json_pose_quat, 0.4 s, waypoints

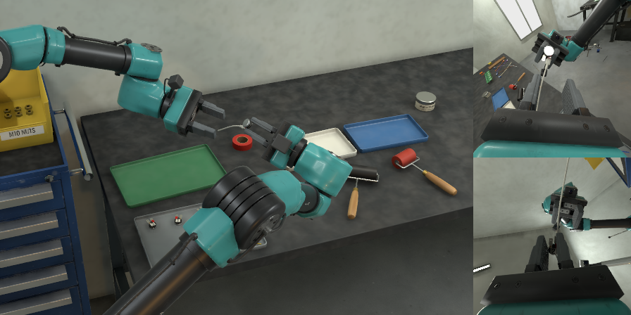R 715 -116 356, -20 93 31, -69 9 -71, 17. L 682 -33 349, 31 -93 -19, -84 -17 -51, 39. Camera -371 -921 1291, 63 49 -60, 62 -78 1
{"right": {"position": [0.715, -0.116, 0.356], "rotation": [0.722, -0.570, 0.149, 0.363], "gripper": 0.017}, "left": {"position": [0.682, -0.033, 0.349], "rotation": [0.220, 0.479, -0.605, 0.597], "gripper": 0.039}}

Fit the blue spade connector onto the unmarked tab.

{"right": {"gripper": 0.000}, "left": {"position": [0.676, -0.026, 0.320], "rotation": [0.220, 0.604, -0.548, 0.534], "gripper": 0.040}}
